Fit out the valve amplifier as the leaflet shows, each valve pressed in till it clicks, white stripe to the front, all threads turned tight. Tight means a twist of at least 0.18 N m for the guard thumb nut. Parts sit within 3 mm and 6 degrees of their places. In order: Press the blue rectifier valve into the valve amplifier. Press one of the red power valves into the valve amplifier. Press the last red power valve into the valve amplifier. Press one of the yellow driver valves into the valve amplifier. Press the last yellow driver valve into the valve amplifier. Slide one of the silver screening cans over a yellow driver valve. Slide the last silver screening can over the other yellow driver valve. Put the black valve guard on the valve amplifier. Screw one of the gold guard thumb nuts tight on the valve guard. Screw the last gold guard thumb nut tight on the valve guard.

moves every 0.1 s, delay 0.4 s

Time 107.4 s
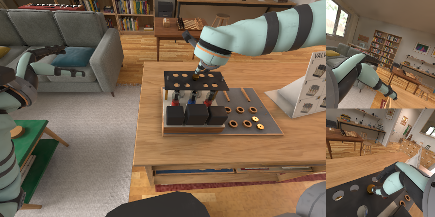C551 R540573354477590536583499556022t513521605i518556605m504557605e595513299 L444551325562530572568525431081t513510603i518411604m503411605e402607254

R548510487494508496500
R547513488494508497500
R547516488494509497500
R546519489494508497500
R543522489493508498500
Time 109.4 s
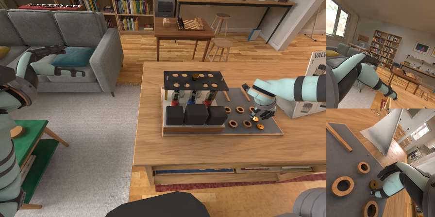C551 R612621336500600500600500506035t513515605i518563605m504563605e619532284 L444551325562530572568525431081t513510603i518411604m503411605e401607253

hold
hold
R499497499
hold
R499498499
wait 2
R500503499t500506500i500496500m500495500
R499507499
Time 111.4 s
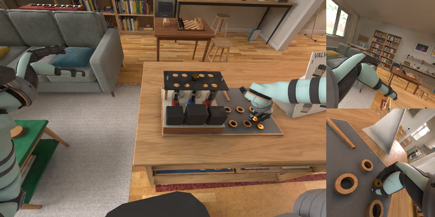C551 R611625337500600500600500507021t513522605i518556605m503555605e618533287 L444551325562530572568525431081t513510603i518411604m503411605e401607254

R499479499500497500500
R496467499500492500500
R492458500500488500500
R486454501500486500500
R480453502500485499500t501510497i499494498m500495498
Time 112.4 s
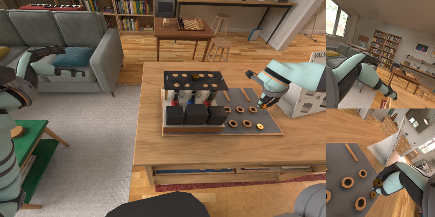C551 R604599338500600501595500532018t513525604i518555605m503555605e623528275 L444551326562530572568525431081t513510603i518411604m503411605e401607254

R455474507500484500500
R454478507500485500500e480483520
R453481507500485501500e476482521
R451483507500485501500
R451486507500485501500
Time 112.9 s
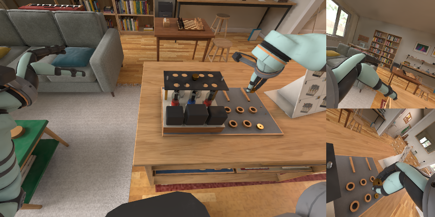C551 R583582342500600501581499559018t513525604i518555605m504555605e619522278 L444551326562530572568525431081t513510603i518411604m503411605e401607254

R451488507500484500500
R450490507500484500500
R450492508500485501500
R450493508500484501500
R450495507500484501500
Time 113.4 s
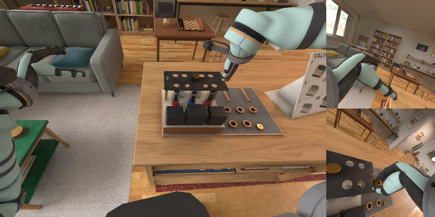C551 R556573346500600500561500580018t513525604i518555605m504555605e607514289 L444551326562530572568525431081t513510603i518411604m503411605e402607253

R450498507500484501500
R451501508500485501500
R453503508501485501500
R461505506501487501500
R472508504500490501500
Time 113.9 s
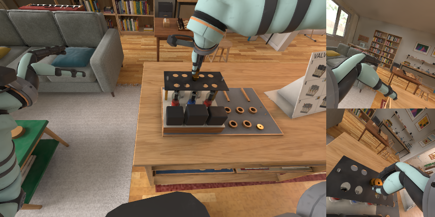C551 R528570350500600500534500594018t513525604i518555605m504555605e591511300 L444551326562530572568525431081t513510603i518411604m503411605e402607253

R486510502
R497511501501498501500
R501507500t500509497i500495498m500495498
Rt500508498i500496499m500496498
hold
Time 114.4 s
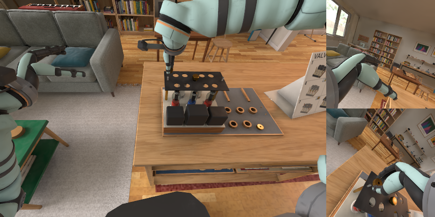C551 R507574354500600499511501599018t513525604i518555605m504555605e576513308 L444551325562530572568524431081t513510603i518411604m503411605e402607253

hold
Rm500496499
hold
hold
hold
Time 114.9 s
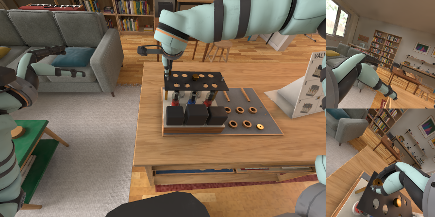C551 R507577354500600500510500599018t513524604i518555605m504555605e575515309 L444551325562530572568525431081t513510603i518411604m503411605e402607253

hold
R501499498
R502499498
hold
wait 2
R500501499501500499500
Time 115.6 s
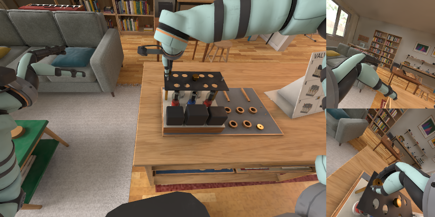C551 R507577354500600500511500599018t513524604i518555605m503555605e575515309 L444551325562530572568525431081t513510603i518411604m503411605e402607253

R499504499503500498500
R499506499
R501506499
R501503499
hold
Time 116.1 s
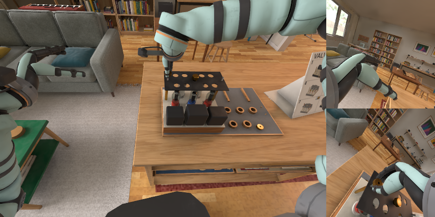C551 R507578354501600501511498599018t513524604i518555605m503555605e575515309 L444551325562530572568525431081t513510603i518411604m503411605e402607253

hold
R501502499
R501505499500501500500
R501504499500504500500
R501501499500508500500
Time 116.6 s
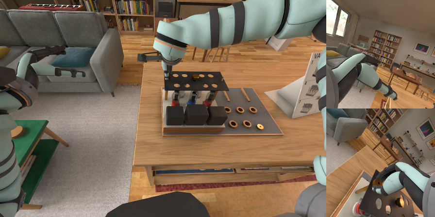C551 R507580354501600503511497599018t513524604i518555605m503555605e574516310 L444551325562530572568525431081t513510603i518411604m503411605e402607253

R501501500500512500500t500509498i500495499
R501501500500514499500t501510497m500495498
R501501499500514499500t501512497i500494498
R501501499500512500500
R501501499500507500500
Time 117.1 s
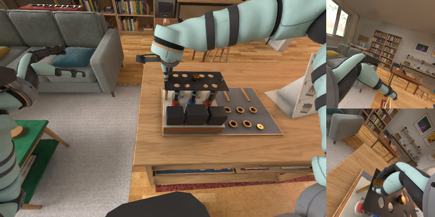C551 R507582354501600503519497598018t513524604i518555605m503555605e572517311 L444551326562530572568525431081t513510603i518411604m503411605e402607254

hold
hold
R503498498t501506498i500497499m500497499
R506496498t500499500i500499500m500499500
R509497499i500501500m500501500
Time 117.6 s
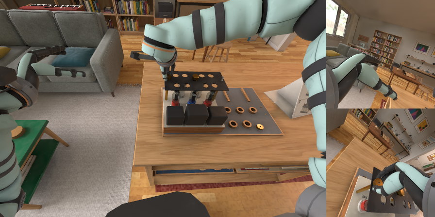C551 R507582354503600502538497593017t513525604i518554605m503555605e566516311 L444551326562530572568524431081t513510603i518411604m503411605e402607254

R510497501t499499500i500501500m500502500
R506497503500498501500t498500500i500502500m500504500
R500498506500496501500t499500499i500503500m500504500
R494499508500495500500t499496499i499506500m500506500
R491499508500494500500
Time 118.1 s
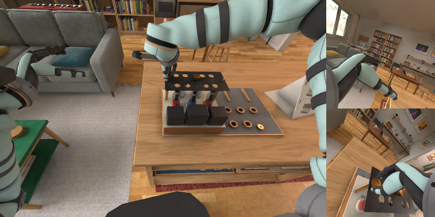C551 R509581354503600502538497593022t515520605i519556605m503555605e568515310 L444551325562530572568524431081t513510603i518411604m503411605e402607253

R493499509500494501500
R496499510500495501500t503503499i500502500
R500498511500495501500t504506499
R505498512500495501500t503509499
R513499512500495501500t501511500
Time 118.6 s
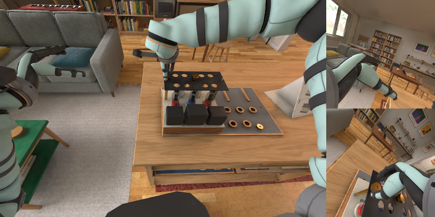C551 R507581358502600502530498595038t510511604i518561605m503562605e568516311 L444551326562530572568525431081t513510603i518411604m503411605e402607254

R520499508500494500500t497512500
R523499496499494500500t493511500
R521500482499494501500
R507499477500494501500t491500500
R491497480500495500500t496496500
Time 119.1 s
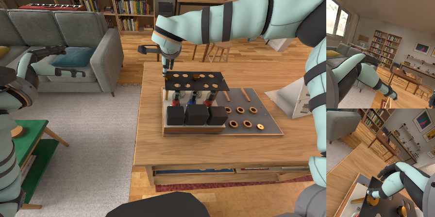C551 R509581364500600501521499598038t523512604i518563605m503563605e571518312 L444551326562530572568524431081t513510603i518411604m503411605e403607253

R484498490t499495500
R483500500
R486500504t501497500
R490499504
R493499506t504502501
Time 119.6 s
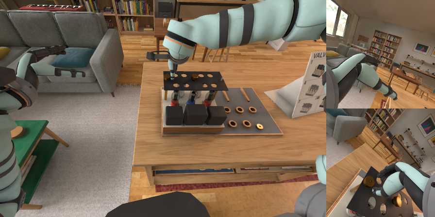C551 R511581356500600501511499599030t511520604i518563605m503563605e578517310 L444551325562530572568525431081t513510603i518411604m503411605e401607254

R496499509t504504501
R499499512t504506500
R503499513t503509500
R512499513t501511499
R521499510t498511499
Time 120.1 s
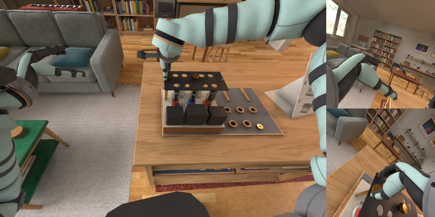C551 R505581359500600500511500599040t511510604i518563605m503563605e572518312 L444551326562530572568525431081t513510603i518411604m503411605e402607254

R525499497t494509499
R523499483t492503500
R508498477t493499500
R492498479500499500500t496496500
R485499490t499495500
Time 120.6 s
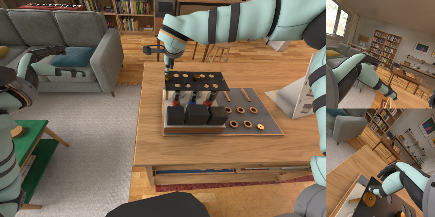C551 R511581364500600500511500599029t519521604i518563605m503563605e575519311 L444551325562530572568524431081t513510603i518411604m503411605e402607253

R485499500t501495500
R487499504
R490499504
R493499506t504502500
R495498509t504504500
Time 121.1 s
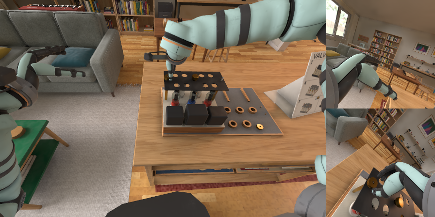C551 R510581356500600500510500599032t511517604i518563605m503563605e577517310 L444551326562530572568525431081t513510603i518411604m503411605e402607254

R499499512t504506500
R504499513t502508500
R512499513t500510500
R521499510t497511500
R525499497t493509500
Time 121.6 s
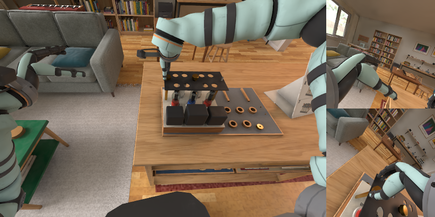C551 R505581360500600500510500599041t513509604i518563605m503563605e572518312 L444551326562530572568525431081t513510603i518411604m503411605e402607254

R523499483t491504500
R509499477t492499500
R493498479t497495500
R485498490t500494500
R484499500
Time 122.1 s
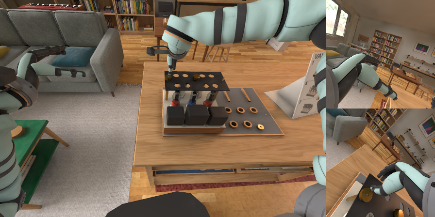C551 R513582362500600500511500599028t516522604i518563605m503563605e577519310 L444551325562530572568524431081t513510603i518411604m503411605e402607253

R487499503
R490499504
R492499506t504502500
R495499509t504504500
R499499512t504506500
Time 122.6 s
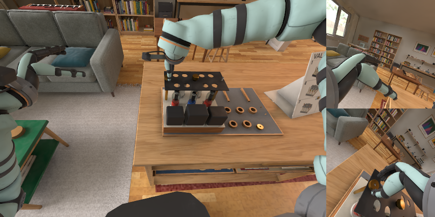C551 R509582357500600500510500599036t510514604i518563605m503563605e576518310 L444551326562530572568524431081t513510603i518411604m503411605e402607253

R504499514t502508499
R513499514t500510499
R521499510t497511499
R525499496
R522499482t492503500
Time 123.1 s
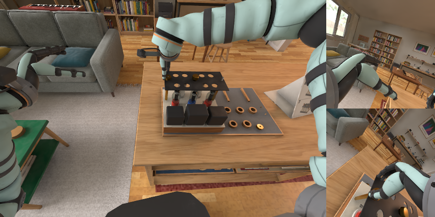C551 R505582361500600500510500599041t516509605i518563605m503563605e572519312 L444551326562530572568525431081t513510603i518411604m503411605e402607254

R508498477t494499500
R492498480t498496500
R485499490t500495500
R484499500
R487499504
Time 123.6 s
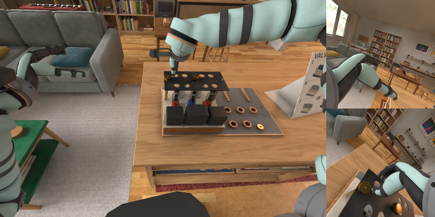C551 R514582359500600500511500599029t514521604i518563605m503563605e579518309 L444551325562530572568525431081t513510603i518411604m503411605e401607253

R490499504t502500500
R493499506t503502500
R495498509t504504501
R499499512t504506500
R504499513t503509500
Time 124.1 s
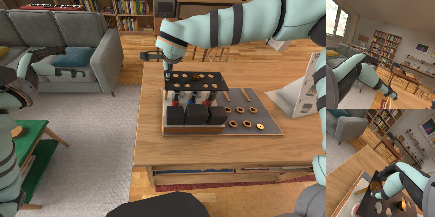C551 R507582357500600500510500599037t510512604i518563605m503563605e574518311 L444551326562530572568525431081t513510603i518411604m503411605e402607253

R513499513t500511500
R521499510t497511499
R525499498t493510499
R524500483t491505500
R509499477t491500500
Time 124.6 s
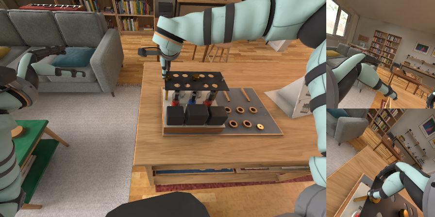C551 R506582362500600500510500599039t519511605i518563605m503563605e572519312 L444551326562530572568524431081t513510603i518411604m503411605e402607254

R494498479t495496500
R491498488t498494500
hold
hold
hold
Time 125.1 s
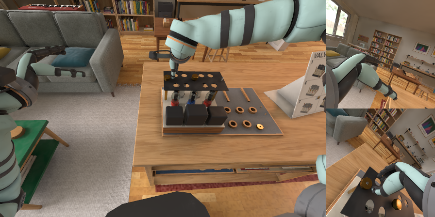C551 R513582357499600501511499599028t513522604i518563605m503563605e579518309 L444551325562530572568525431081t513510603i518411604m503411605e401607253

R495499500
R488499502
R487499503
R489499504t502500500
R492499506
